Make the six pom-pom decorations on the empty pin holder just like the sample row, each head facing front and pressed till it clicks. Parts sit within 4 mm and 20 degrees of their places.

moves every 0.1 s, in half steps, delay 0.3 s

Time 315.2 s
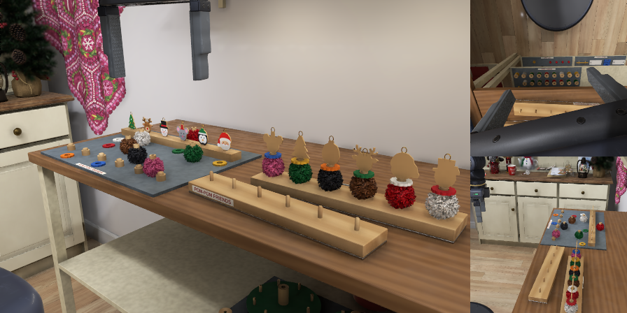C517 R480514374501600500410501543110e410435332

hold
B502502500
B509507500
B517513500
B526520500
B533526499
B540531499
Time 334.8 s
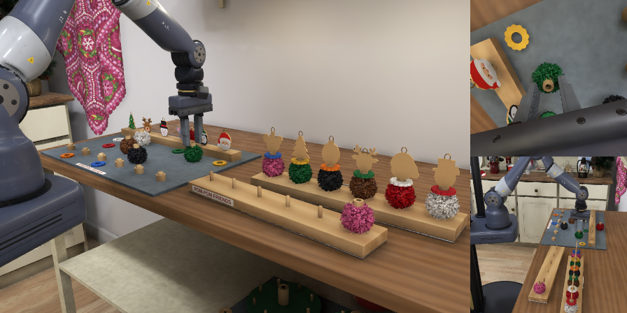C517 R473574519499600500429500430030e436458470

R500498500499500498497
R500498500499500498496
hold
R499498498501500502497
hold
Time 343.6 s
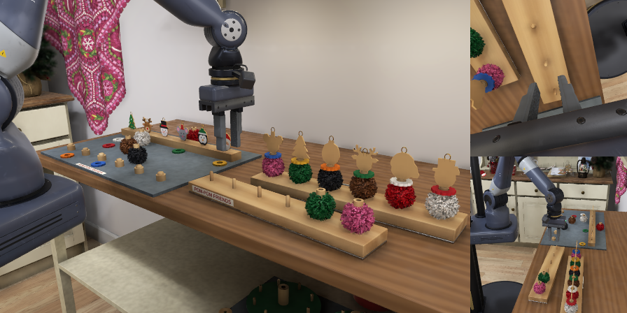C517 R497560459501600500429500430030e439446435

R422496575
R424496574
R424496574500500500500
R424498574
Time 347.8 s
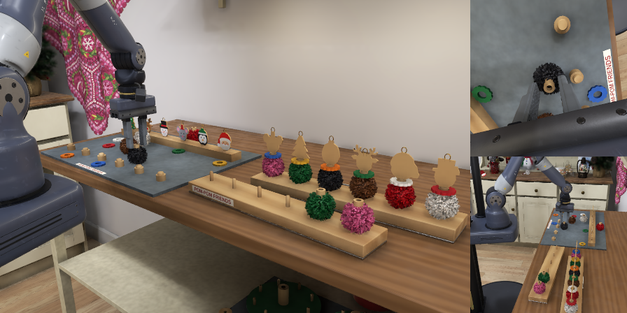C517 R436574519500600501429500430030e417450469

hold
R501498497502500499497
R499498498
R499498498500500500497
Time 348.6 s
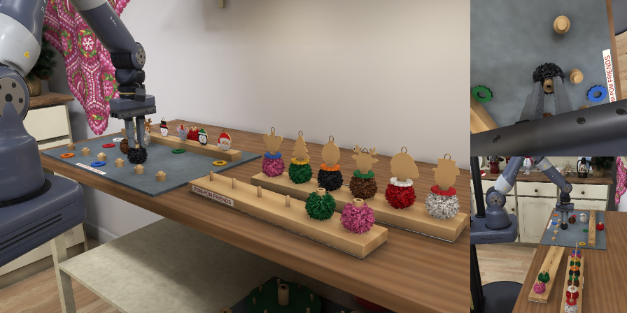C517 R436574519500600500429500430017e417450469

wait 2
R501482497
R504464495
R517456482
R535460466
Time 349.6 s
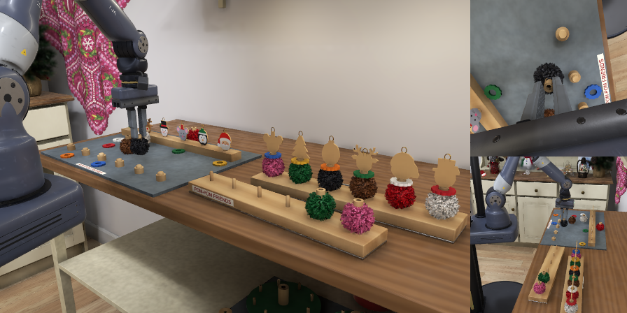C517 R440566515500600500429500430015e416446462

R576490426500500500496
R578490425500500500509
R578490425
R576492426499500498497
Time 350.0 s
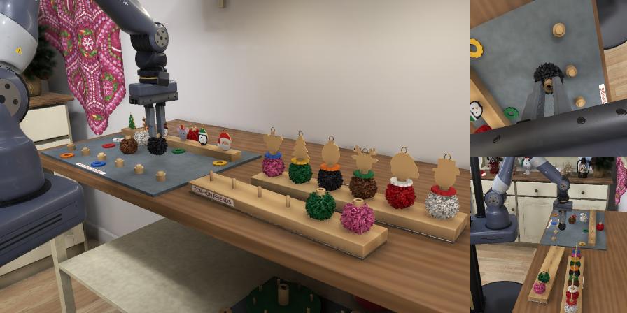C517 R455563500500600500429500430014e421444453

R576492426499500498509
R578492425
R577492427
R579492426
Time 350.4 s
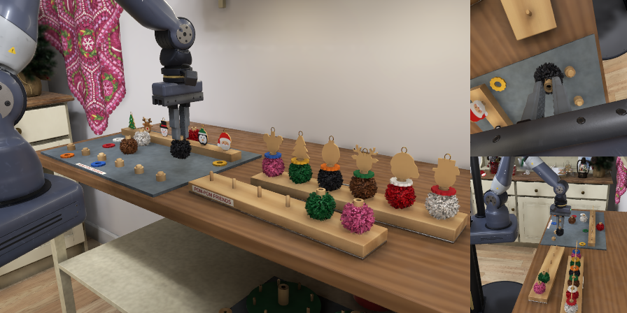C517 R472561484500600501429500430014e427443446

R577492427
R575492428
R574492427
R576492426
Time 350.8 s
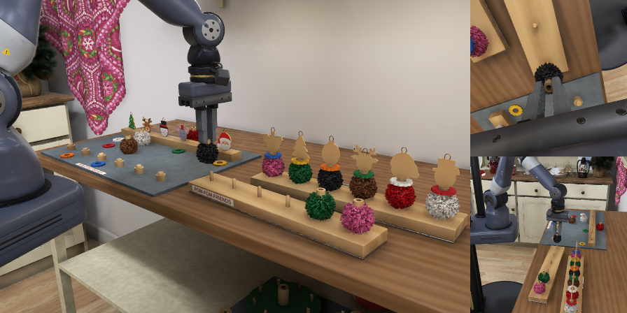C517 R489559468500600500429500430013e434444439

R570494432
R563498439
R557504447
R548508456
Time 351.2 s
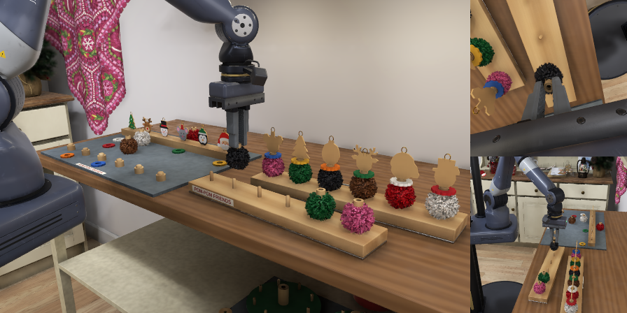C517 R506558452500600500429500430013e443447434

R538510464
R530510469
R521508477
R514508484
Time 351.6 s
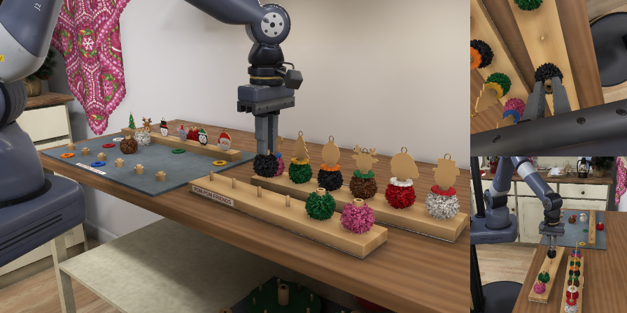C517 R519558440500600500429500430013e451452429

hold
hold
hold
hold
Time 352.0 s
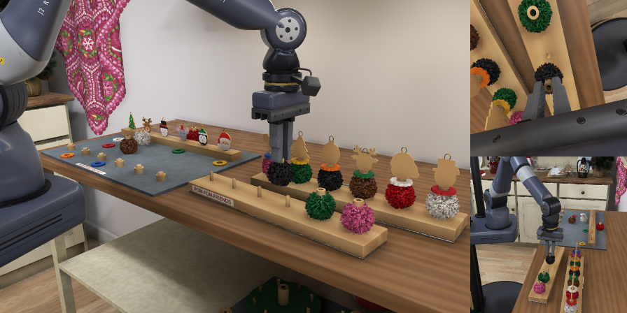C517 R524560435500600500429500430013e455455427

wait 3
R502502492
R508504483
R510508479
R509510480
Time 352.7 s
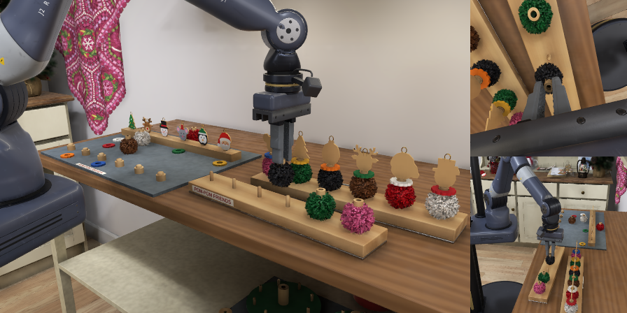C517 R524561435500600500429500430013e455455427

R506512484
R504518491
R501522497
R499524498
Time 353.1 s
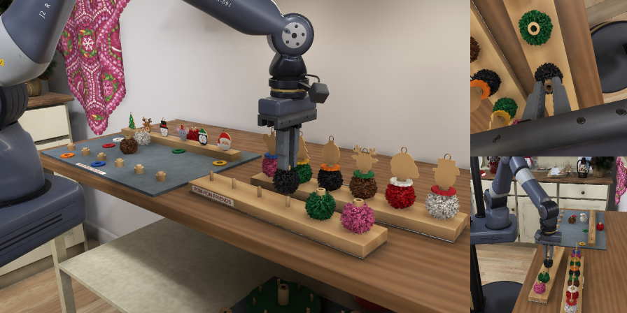C517 R527563430500600500429500430013e457457425

R499530498
R502500499
R500498500
hold
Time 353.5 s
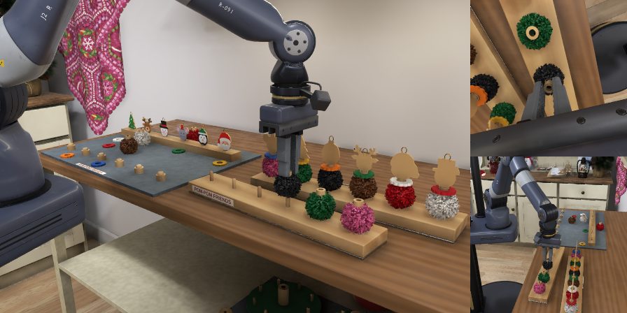C517 R527565430500600499429500430014e459458425

hold
hold
R498500501
R498502501
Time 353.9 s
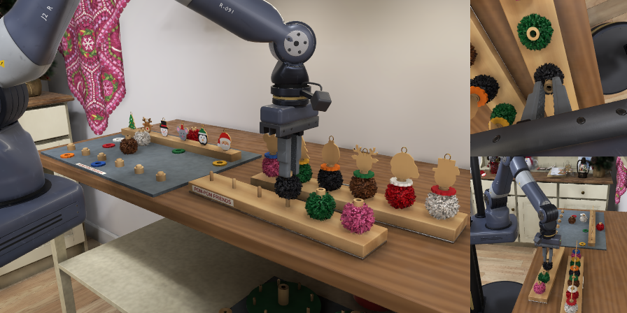C517 R527565430500600499429499430014e459458425

R498504501
R500504500
R500504500
R497504499
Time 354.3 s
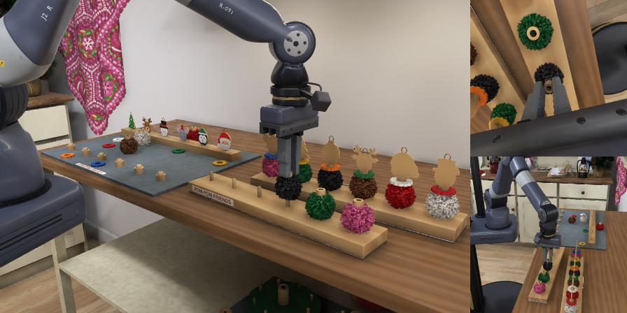C517 R527566430500600499429500430014e459458425

R497504499
hold
hold
hold
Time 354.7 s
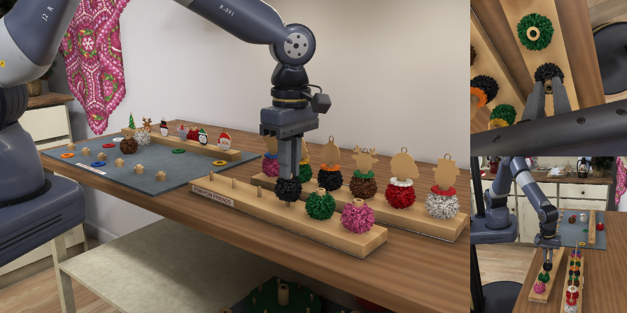C517 R527566430500600499429500430014e459459425

R498502501
R498504501
R500506500
R500508500
R500508500
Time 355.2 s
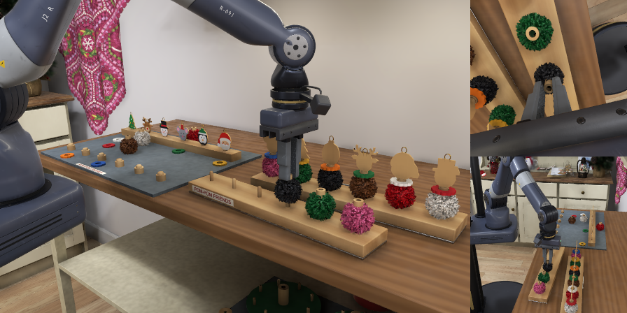C517 R527567430500600499429500430014e459459425

R498510501
R498508501
R498506501
hold
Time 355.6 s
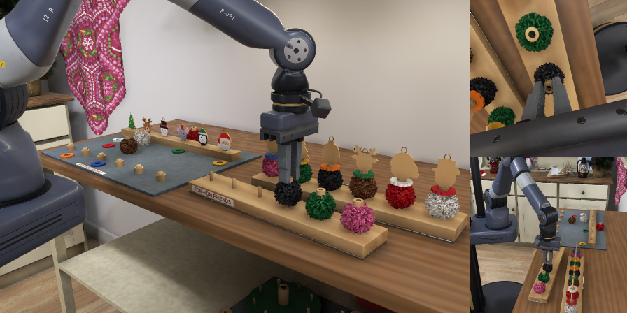C517 R527569430500600499429500430014e460459425

hold
hold
R500502500500500500516
hold
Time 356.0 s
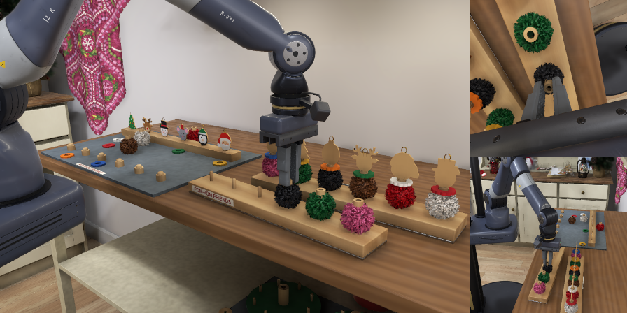C517 R527570430500600499429500430014e460460425

hold
R498500501
hold
hold
hold
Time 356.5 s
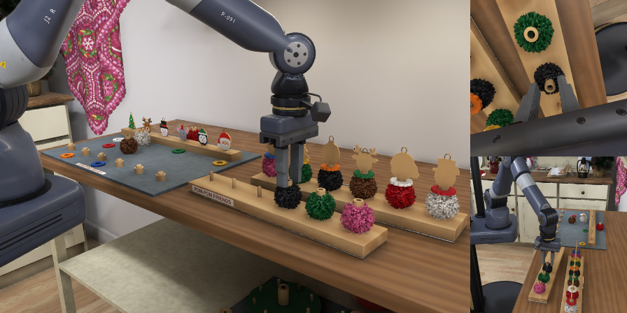C517 R527570430500600499429499430028e461460425

R498478501
R495460503
R480458520500498500500
R462466541500494500500
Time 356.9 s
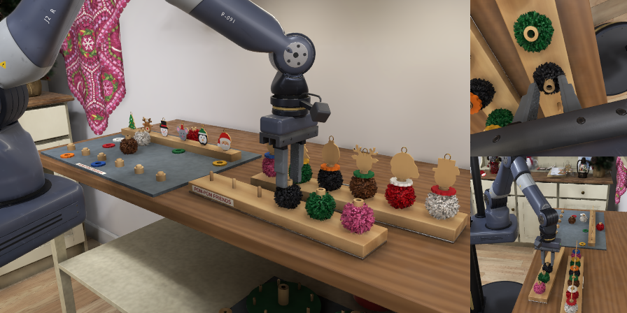C517 R527570430500600499429499430030e461460425

R445476563500490500500
R431488575500490500500
R424494582500490500500
R425496583501488502500
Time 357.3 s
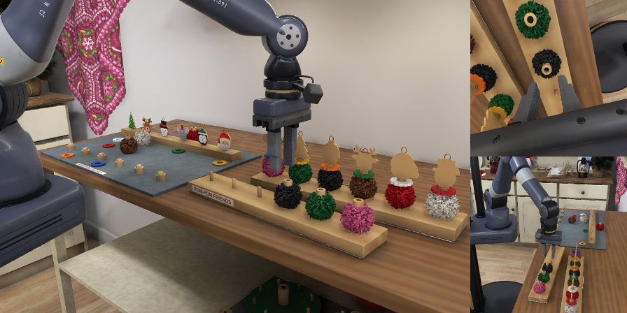C517 R523562434500600499430500428030e455455427

R425496583501488502500
R426496581500490500500
R426496581500490500500
R426498581503488501500
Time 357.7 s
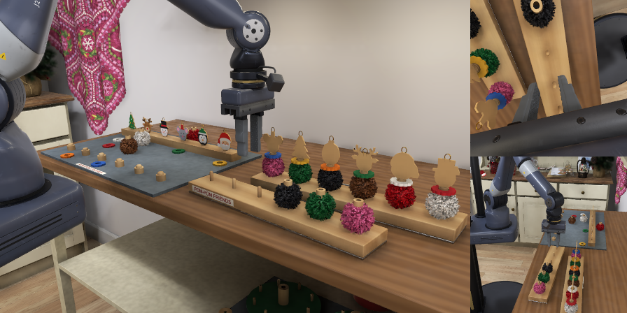C517 R507560451500600499436499423030e445449434

R426496581503488501500
R427496582501490502500
R427496582500490500500
R427498582500488500500
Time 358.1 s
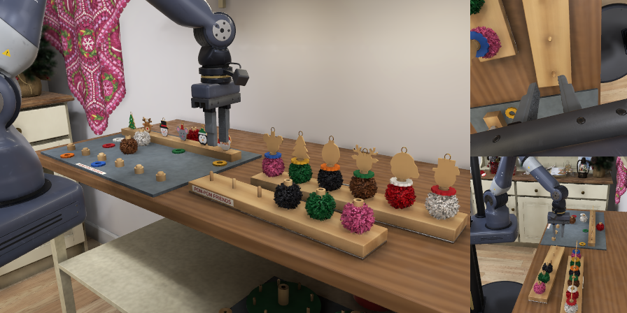C517 R491560469500600499443500418030e436445441

R426498581501488502500
R426498581501490502500
R427496582501490502500
R427496582501488502500
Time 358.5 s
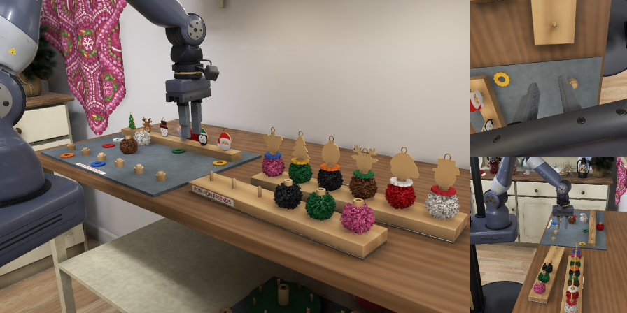C517 R475559487501600499450500413030e428444447

R427498582503488501500
R427498582500490500500
R427496582500490500500
R428498581501488502500
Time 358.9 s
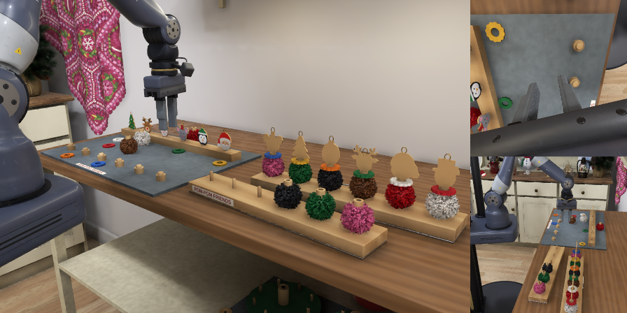C517 R458559505500600499458500409030e422444454

R431500575501488502500
R436500571503490501500
R443504563503492501500
R452508552501494502500
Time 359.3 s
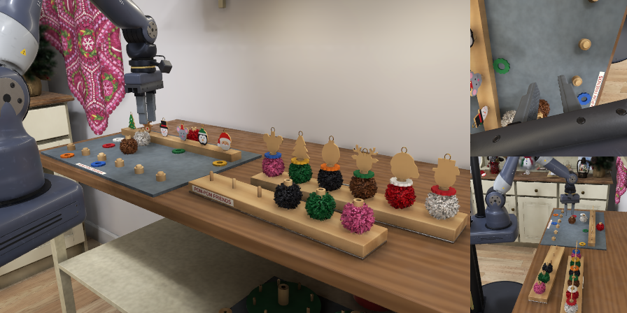C517 R442558523500600499465499406030e416447464

R463510542500494500500
R471512533
R479510523501498502500
R485508514
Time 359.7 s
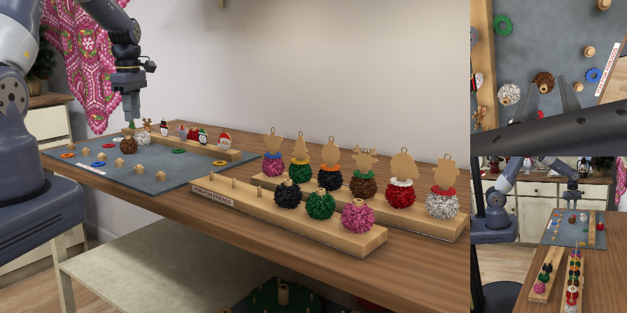C517 R429560537500600500472500404030e412451472

R493504507
hold
hold
hold
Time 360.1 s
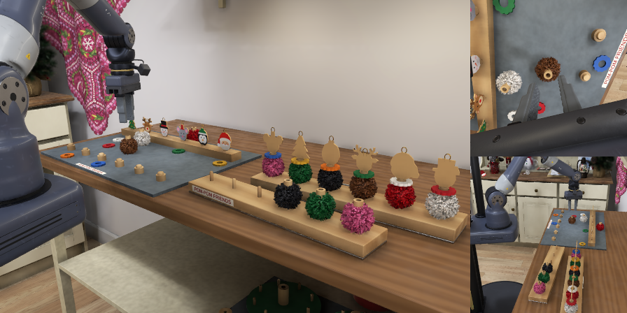C517 R424562543500600500474500404030e410454477

hold
R502498496
R504498495
hold
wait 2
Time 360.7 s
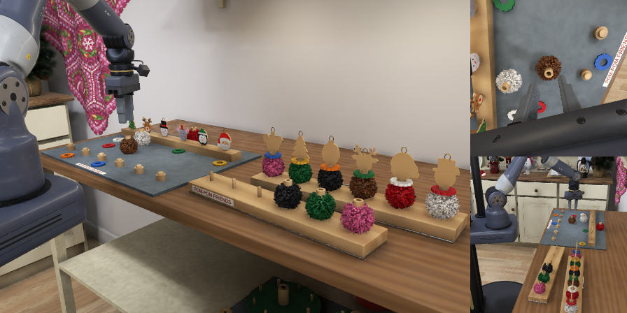C517 R424562544500600500474500404030e410454477

R499514498
R499530498
R499542498
R499544498
R501536497
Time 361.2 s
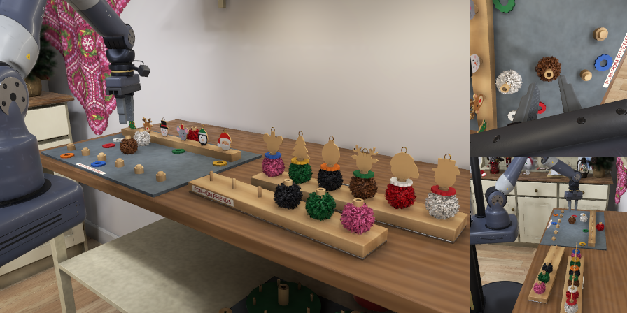C517 R424563543500600500474500404030e410455477

R501526497
R501512497
hold
hold
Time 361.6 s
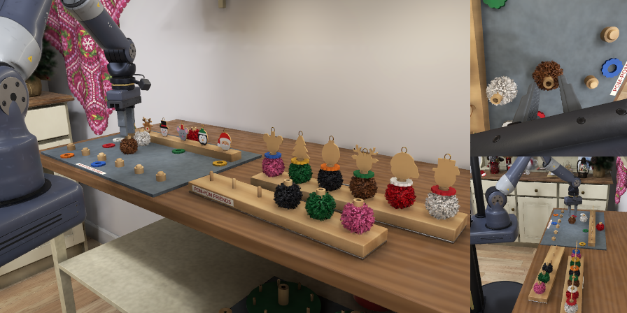C517 R424572543500600500474500404030e411458481

hold
R501498497502500499497
R501498497502500499496
R499500498500500500500
R500500500500500500497
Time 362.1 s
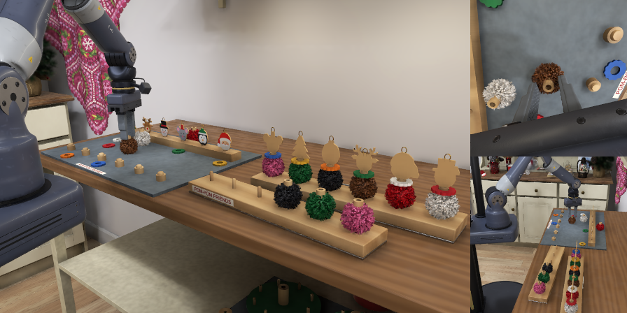C517 R424574543500600500474500404030e411459482

hold
R501498497500500500497
R501498497
R501498497500500500497
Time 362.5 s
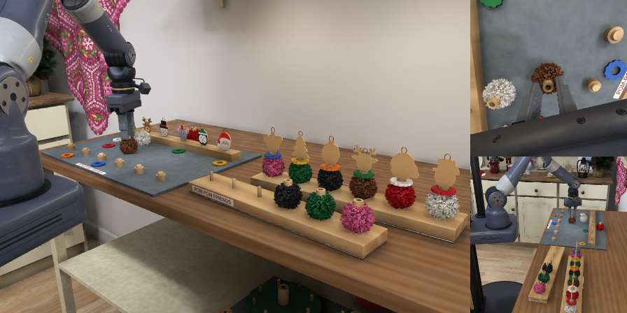C517 R424574543500600500474500404023e411459482

hold
R501498497500500500497
hold
hold
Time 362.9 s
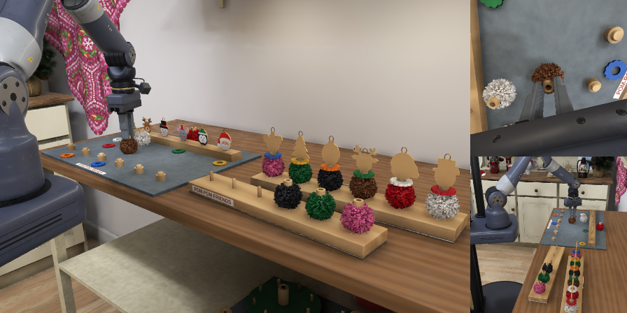C517 R424574543500600500474500404017e411459482

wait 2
R502480499
R506462494
R520456475500504500500
R538462455500506500500
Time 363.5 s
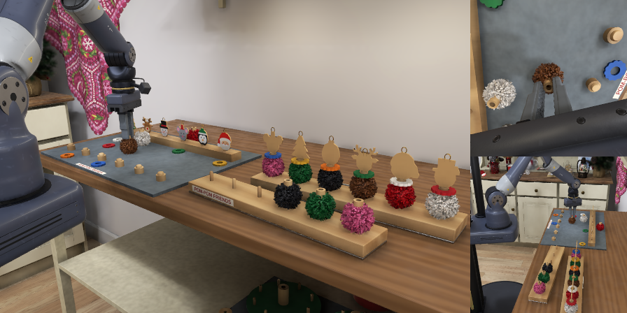C517 R424574543500600500474500404015e411459482

R555472437500510500500
R568482424500512500497
R573488418500512500496
R575490417500512500509
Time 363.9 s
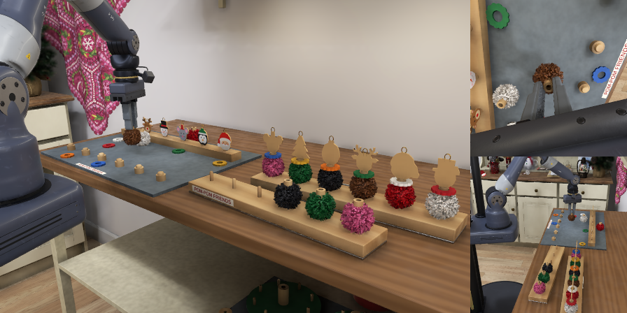C517 R430565537500600500471500404015e412454476

R574490415500514500500
R572490416500514500500
R574490415499512498500
R573492418499512498500
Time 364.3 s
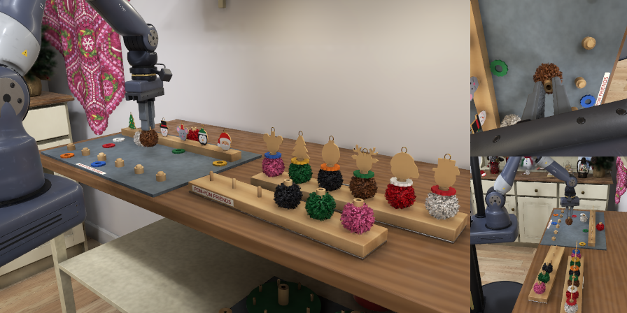C517 R446563519500600501461500408014e418448465

R573492418499514498500
R575490417500514500500
R574490415498512501500
R574492415497512499500
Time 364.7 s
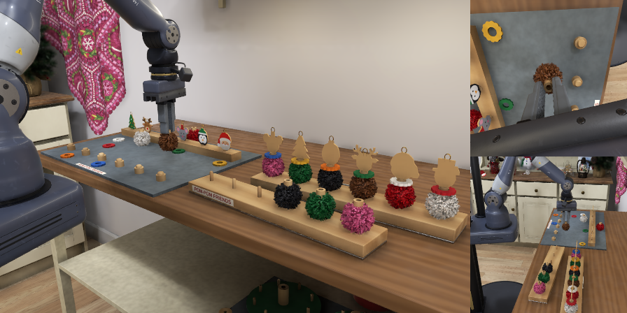C517 R462561502500600501452501412014e423445455

R573492418499514498500
R573492418500514500500
R575492417500512500500
R574492419499512498500
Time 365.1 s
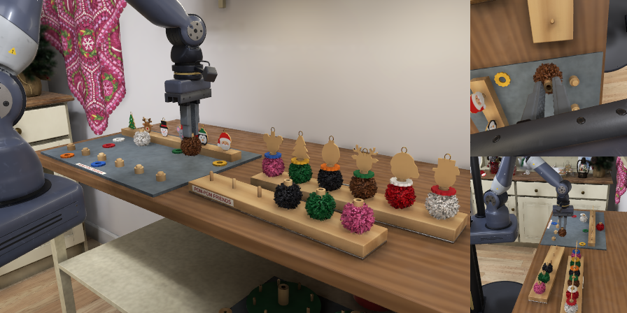C517 R478559483500600500444500417014e429444446

R569492423499512498500
R564496429499512498500
R556500436499510498500
R548506446500508500500
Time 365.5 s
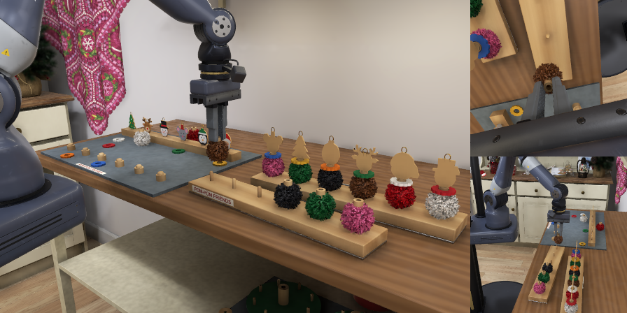C517 R495558466500600501436500423014e436445439

R539510456500508500500
R532512465
R523510476499502498500
R513508483
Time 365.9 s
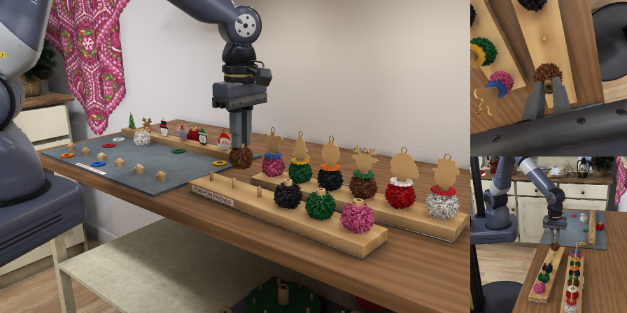C517 R506558453500600501431500428014e442447434

R506502491
hold
hold
hold
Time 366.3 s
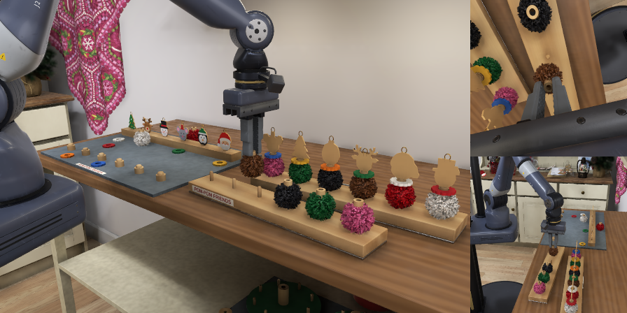C517 R511561448500600500429500429014e447450432

hold
hold
R497500502
hold
R498500501
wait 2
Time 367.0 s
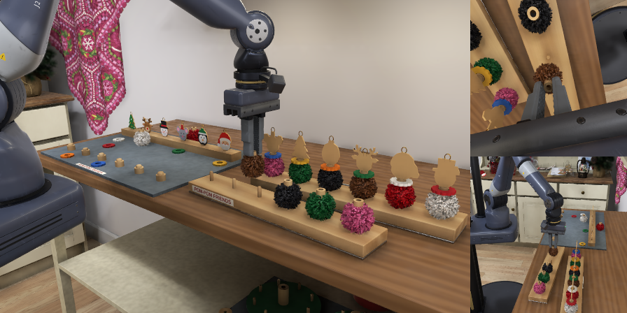C517 R511560448500600500429500429014e447450432

R505502492
R508504486
R508504483
R507506481
R508508483
